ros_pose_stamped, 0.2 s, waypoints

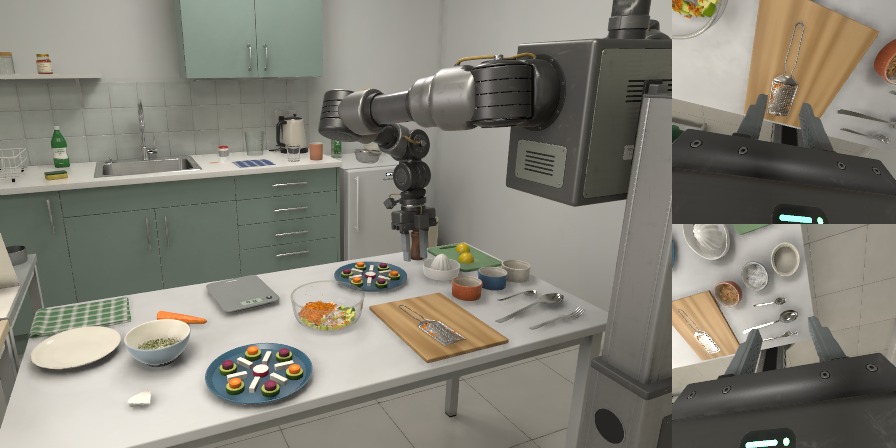R 500 -259 372, 0 0 -100, -3 -100 0, 60. L 437 185 195, -13 -1 -99, 8 -100 0, 42. Base. Camera -655 866 665, 88 -37 -29, -39 -92 -1
right_pose: {position: {x: 0.4999, y: -0.2593, z: 0.3718}, orientation: {x: 1.000, y: -0.015, z: 0.000, w: 0.000}}
right_gripper: {position: 0.0603}
left_pose: {position: {x: 0.4366, y: 0.1848, z: 0.1946}, orientation: {x: 0.997, y: 0.040, z: -0.065, w: 0.005}}
left_gripper: {position: 0.0421}
base: {forward: 0.0000, left: 0.0000, turn_left: 0.000}

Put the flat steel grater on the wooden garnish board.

finished: true
